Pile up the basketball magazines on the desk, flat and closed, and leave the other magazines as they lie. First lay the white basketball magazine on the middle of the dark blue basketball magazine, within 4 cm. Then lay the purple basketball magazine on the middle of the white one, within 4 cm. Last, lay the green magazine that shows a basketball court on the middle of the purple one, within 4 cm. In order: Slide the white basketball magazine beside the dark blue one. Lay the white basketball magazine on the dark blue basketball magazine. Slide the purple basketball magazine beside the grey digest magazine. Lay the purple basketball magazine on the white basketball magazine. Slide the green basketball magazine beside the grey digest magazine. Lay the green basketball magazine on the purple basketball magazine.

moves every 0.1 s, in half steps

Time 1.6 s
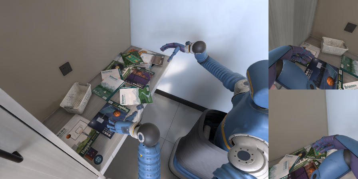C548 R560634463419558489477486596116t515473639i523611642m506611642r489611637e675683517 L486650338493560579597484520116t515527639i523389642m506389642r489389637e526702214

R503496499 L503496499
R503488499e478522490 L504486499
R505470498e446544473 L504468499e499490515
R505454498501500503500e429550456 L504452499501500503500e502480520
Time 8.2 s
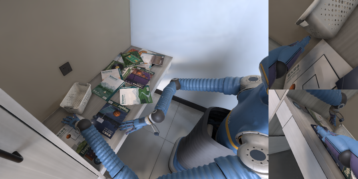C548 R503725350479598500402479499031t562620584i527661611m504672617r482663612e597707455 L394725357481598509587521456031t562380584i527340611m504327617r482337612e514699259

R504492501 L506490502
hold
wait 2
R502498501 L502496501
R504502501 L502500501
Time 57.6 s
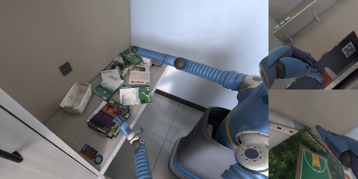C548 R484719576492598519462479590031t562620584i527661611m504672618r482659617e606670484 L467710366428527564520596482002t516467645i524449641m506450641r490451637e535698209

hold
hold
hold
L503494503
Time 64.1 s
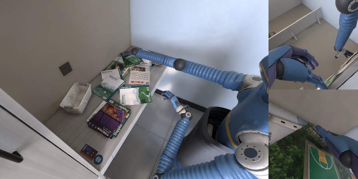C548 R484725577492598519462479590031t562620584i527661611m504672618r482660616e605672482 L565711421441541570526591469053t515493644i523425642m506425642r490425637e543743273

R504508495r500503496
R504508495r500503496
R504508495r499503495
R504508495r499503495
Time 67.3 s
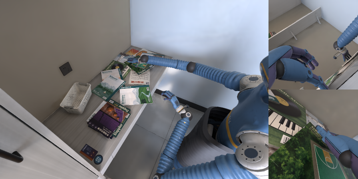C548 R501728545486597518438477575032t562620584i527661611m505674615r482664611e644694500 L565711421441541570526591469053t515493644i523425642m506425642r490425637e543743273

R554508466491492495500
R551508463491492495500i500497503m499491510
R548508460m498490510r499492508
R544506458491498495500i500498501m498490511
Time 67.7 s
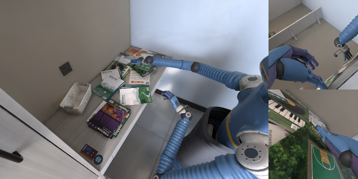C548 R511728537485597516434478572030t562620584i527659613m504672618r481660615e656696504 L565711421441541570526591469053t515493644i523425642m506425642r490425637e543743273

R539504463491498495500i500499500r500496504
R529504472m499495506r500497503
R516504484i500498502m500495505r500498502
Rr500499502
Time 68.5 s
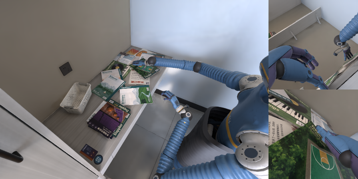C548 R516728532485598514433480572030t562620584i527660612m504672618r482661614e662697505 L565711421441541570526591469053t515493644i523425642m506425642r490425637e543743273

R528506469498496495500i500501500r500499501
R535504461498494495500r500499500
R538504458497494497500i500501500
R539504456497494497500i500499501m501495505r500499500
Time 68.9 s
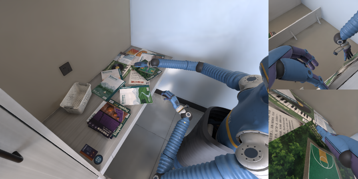C548 R523729525485598515431479569032t562620584i527662610m503672617r482661613e669698506 L565711421441541570526591469053t515493644i523425642m506425642r490425637e543743273

R541504457495492496500i500495505r500501500
R540504459495492496500i500498501
R537504462495492496500m501494507
R533506467496494494500r500500499
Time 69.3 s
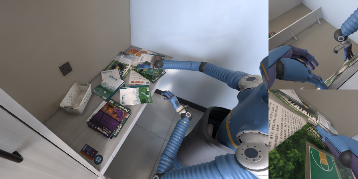C548 R530729517484598513427479565030t562620584i527659614m504673616r482662613e677699508 L565711421441541570526591469053t515493644i523425642m506425642r490425637e543743273

R524504474498494495500i500502496
R514504486i500502496
R506504494i500502495r500501500
Ri501502495
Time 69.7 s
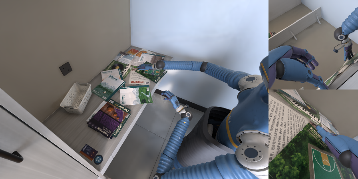C548 R532729514485598513425480563030t562620584i526660612m507671619r481663611e680698508 L565711421441541570526591469053t515493644i523425642m506425642r490425637e543743273

Ri501501496m497496504
Ri500501499m497496504
R508502496i500500501m496497504
R520506490496500499500i500500502m496497503r500499501
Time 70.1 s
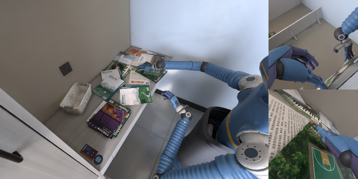C548 R533729514485598513425480563031t562620584i527661610m506672618r482664611e680698508 L565711421441541570526591469053t515493644i523425642m506425642r490425637e543743273

R533506484496498499500
R543504481496496499500i500499501m496497503r500498502
R543504479497496497500m498496504r500497502
R538504482497496497500i500498502r500499501
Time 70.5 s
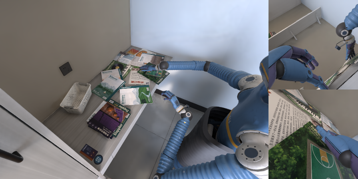C548 R541730510484598512423480561032t562620584i527662610m502672617r482664610e688697509 L565711421441541570526591469053t515493644i523425642m506425642r490425637e543743273

R528504487497496497500r500497502
R515504493
Ri499498503m501496504r500497503
Rr500500501
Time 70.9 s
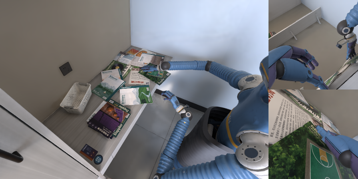C548 R543730510484598512422480559032t562620584i527662610m502672617r482664610e692697509 L565711421441541570526591469053t515493644i523425642m506425642r490425637e543743273

Ri499497504m502496505
R501494498i499497503r500498503
R496470501r500496505
R485448512m502497504
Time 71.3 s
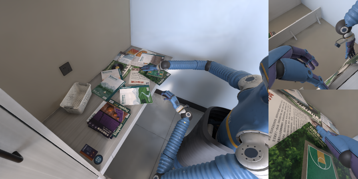C548 R542726510484598511422481560029t562620584i526659613m504669622r482661614e691696510 L565711421441541570526591469053t515493644i523425642m506425642r490425637e543743273

R473432535m501501499r500500501
R460434558i501501499m500503496r500502498e458476506 L504498506
R454450577e454480505 L512504525502500501500
R452466589r500502497e453486501 L523510548503500503500
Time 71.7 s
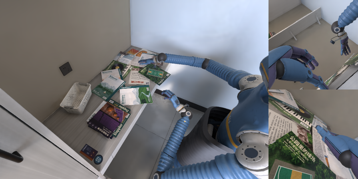C548 R534715524485598510422482560030t562620584i527660612m504671618r482660616e683691511 L567712425440540570526592470053t515493644i523425642m506425642r490425637e544744276

R452476593i500501499m500501499r500503496e450492497 L532516571505500504500
R456476595501500503500e453490496 L539516583506500506500e529522586
R464482596503498503500e461490497 L541518589506500506500e534522590
R472484598506494506500 L540516590507502505500e534518590
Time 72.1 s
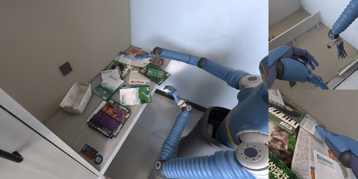C548 R525712545485598510421481559031t562620584i527661611m504672617r482660616e673689511 L575716444439534571522594474053t515493644i523425642m506425642r490425637e550749293

R481488602509490512500 L542518591507502505500e537512589
R490492602510488514500 L541520589506500506500e537508587
R498494603509486516500 L541518589506500506500e538506585
R500498604509486516500 L539518588507502505500e539504583
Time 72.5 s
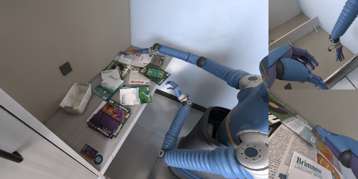C548 R523711567475596514418471550031t562620584i527661611m504672617r482660616e671686511 L583721463437528573518596478053t515493644i523425642m506425642r490425637e558751311

R500500604509486516500 L536516585507502505500e537498581
R499498593510488514500 L525514574507502505500e531494570
R501496575507490511500 L504512556e517490548
R502498549506494508500 L488508534e505492527
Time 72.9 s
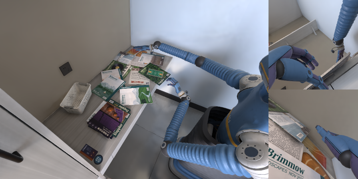C548 R522712586465593515417462541031t562620584i527661611m504672617r482660616e667685511 L586724478437524574515597482053t515493644i523425642m506425642r490425637e564750325

R500494523 L489498513500500500500e500494513
L497498501
R501492496
hold
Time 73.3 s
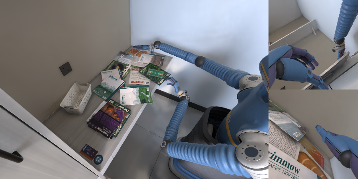C548 R522711588464592517417460540031t562620584i527661611m504672617r482660616e667685511 L586724479437524574515597482053t515493644i523425642m506425642r490425637e564749327

L496498501
L481496510500502500500
L467496522
L457496532500502500500e485480520
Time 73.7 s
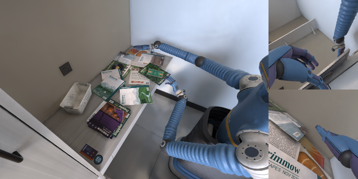C548 R522711588464592517417460540031t562620584i527661611m504672617r482660616e667685511 L581724483438524575515597481053t515493644i523425642m506425642r490425637e563748327

L458496534t500498500i500503500m500503500r500503500e485478524
L463494532t500496500i500505500m500505500r500505500e490482524
L473496522t500496500i500505500m500505500r500505500e495488520
L486496510t500495500i500505500m500505500r500505500
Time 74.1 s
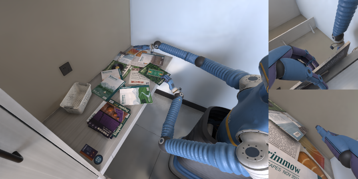C548 R522712588464592517417460540031t562620584i527661611m504672617r482660616e667685511 L574725489438524575515597481045t515490644i523430642m506430642r490430637e560744331

Lt499500500i500505500m500505500r500505500
Lt499500500i500505500m500505500r500505500
L498494499i500505500m500505500r500505500
Li500505500m500505500r500505500
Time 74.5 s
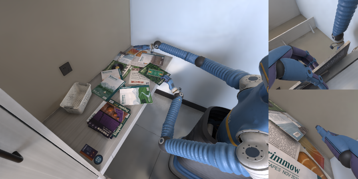C548 R522711588464592517417460540031t562620584i527661611m504672617r482660616e667685511 L574724489438524575515597481040t515491644i523436642m506437642r490436637e560744331

Lt500499500i500505500m500505500r500505500
Lt500499500i500505500m500505500r500505500
Li500505500m500501500r500505500
Lt499500500i500505500m500499500r500505500
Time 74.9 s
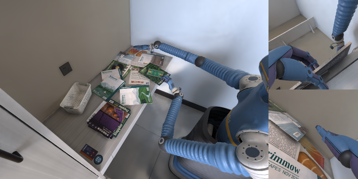C548 R522711588464592517417460540031t562620584i527661611m504672617r482660616e667685511 L574724489438524575515597481036t515492644i523442643m506440642r490442637e560744331

Lt500497500i499502499m500502499r500505500
Lt500483502i498507497m499506498r500502499
Lt501466501i497515493m499510496r500504498
Lt502452498i497522490m499512495r500507497
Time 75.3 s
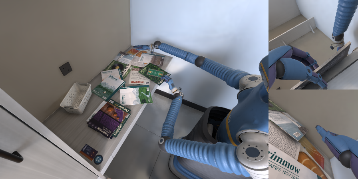C548 R522711588464592517417460540031t562620584i527661611m504672617r482660616e667685511 L574724489438524575515597481023t516480646i522443642m506442642r490444637e560744331

Lt501460496i497522489m500513494r500507497
Lt501462494i496526488m500517493
hold
hold
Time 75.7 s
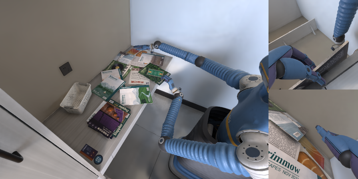C548 R522711588464592517417460540031t562620584i527661611m504672617r482660616e667685511 L574723489438521575513598483018t515476646i516443641m505442642r489444637e560744332

L493472502494500494500
L489442500491500490500e493488513
L485414501489498488500t501464495e487478519
L485402499488498487500e487474525
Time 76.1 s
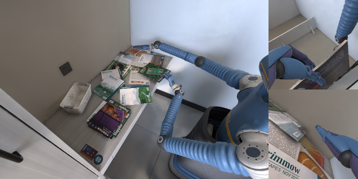C548 R522712588464592517417460540031t562620584i527661611m504672617r482660616e667685511 L572712490439527574516596479016t514478646i516448640m505447641r489448636e557741333

L488390498488500487500e485470531
L484378498489500490500t503455495i503517492m500507497r500501500e480460538
L473364499491498490500t502447496i503511495e452428545
R501494496 L465382503489500490500t502467496i502515493m500505498r500500501e436406543
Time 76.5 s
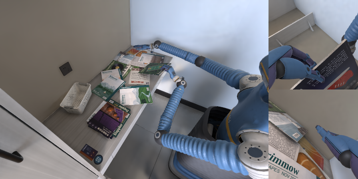C548 R522711587464592517418460540031t562620584i527661611m504672617r482660616e667685511 L568689490441537572523593472002t516467646i521450641m505450640r490450635e552732339

L459394503485500488500t502474495i499521488m500509495r500498502e444416538
L453392502483500488500t502472494i496523486r500499501e460426535
R501494496 L453390502485500488500t503466493i496527487m500514495r500503499e451410530
L449390499487500489500t503466493i498527487e439388523
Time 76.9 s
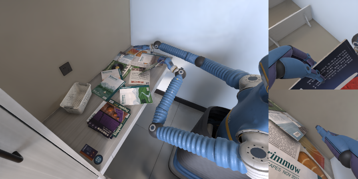C548 R522711588464592517418460540031t562620584i527661611m504672617r482660616e667685511 L558669491445549567531587462002t516470646i522453641m506453641r490450636e540714346

R501494496 L438404483489500490500t503464493i495527486m499513495e442406503
L430420465491498490500t503461492i494526484m498514492r500501500e452438481
L425450442e458474456
L425472425500496500500e458494432
